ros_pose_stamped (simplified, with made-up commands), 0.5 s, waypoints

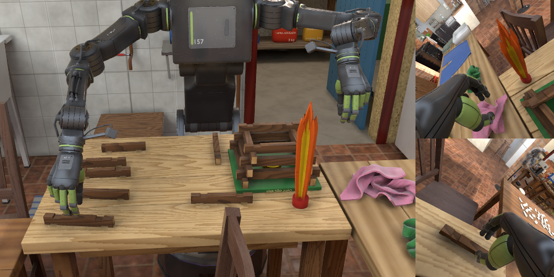R 687 -387 61, 0 -1 -100, 99 -14 0, 31, tips 14 24 124, 23 70 125, 6 69 125, -10 40 66, -21 39 60. L 535 337 223, -1 0 -100, -100 -2 1, 30, tips 15 -24 124, 24 -69 125, 6 -70 125, -10 -40 66, -22 -40 59. Base. Camera 1632 -93 733, -89 4 -46, 5 100 -1
right_pose: {position: {x: 0.6869, y: -0.3865, z: 0.0613}, orientation: {x: 0.755, y: 0.656, z: -0.003, w: 0.002}}
right_gripper: {position: 0.0306}
right_thumb: {thumb_x: 0.0145, thumb_y: 0.0239, thumb_z: 0.1240}
right_index: {index_x: 0.0233, index_y: 0.0697, index_z: 0.1254}
right_middle: {middle_x: 0.0061, middle_y: 0.0693, middle_z: 0.1252}
right_ring: {ring_x: -0.0097, ring_y: 0.0403, ring_z: 0.0661}
right_little: {little_x: -0.0211, little_y: 0.0389, little_z: 0.0596}
left_pose: {position: {x: 0.5348, y: 0.3374, z: 0.2225}, orientation: {x: 0.714, y: -0.700, z: -0.003, w: 0.002}}
left_gripper: {position: 0.0304}
left_thumb: {thumb_x: 0.0149, thumb_y: -0.0241, thumb_z: 0.1243}
left_index: {index_x: 0.0240, index_y: -0.0691, index_z: 0.1248}
left_middle: {middle_x: 0.0063, middle_y: -0.0699, middle_z: 0.1250}
left_ring: {ring_x: -0.0101, ring_y: -0.0399, ring_z: 0.0661}
left_little: {little_x: -0.0216, little_y: -0.0395, little_z: 0.0593}
base: {forward: 0.0000, left: 0.0000, turn_left: 0.000}

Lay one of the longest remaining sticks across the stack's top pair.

right_pose: {position: {x: 0.6852, y: -0.3865, z: 0.0307}, orientation: {x: 0.754, y: 0.656, z: -0.003, w: 0.002}}
right_gripper: {position: 0.0291}
right_thumb: {thumb_x: 0.0150, thumb_y: 0.0264, thumb_z: 0.1240}
right_index: {index_x: 0.0233, index_y: 0.0667, index_z: 0.1254}
right_middle: {middle_x: 0.0061, middle_y: 0.0662, middle_z: 0.1252}
right_ring: {ring_x: -0.0098, ring_y: 0.0403, ring_z: 0.0655}
right_little: {little_x: -0.0209, little_y: 0.0388, little_z: 0.0597}
left_pose: {position: {x: 0.5348, y: 0.3376, z: 0.2224}, orientation: {x: 0.714, y: -0.700, z: -0.003, w: 0.002}}
left_gripper: {position: 0.0301}
left_thumb: {thumb_x: 0.0149, thumb_y: -0.0248, thumb_z: 0.1242}
left_index: {index_x: 0.0240, index_y: -0.0692, index_z: 0.1248}
left_ring: {ring_x: -0.0102, ring_y: -0.0400, ring_z: 0.0655}
left_little: {little_x: -0.0209, little_y: -0.0396, little_z: 0.0589}
base: {forward: 0.0001, left: 0.0000, turn_left: 0.000}
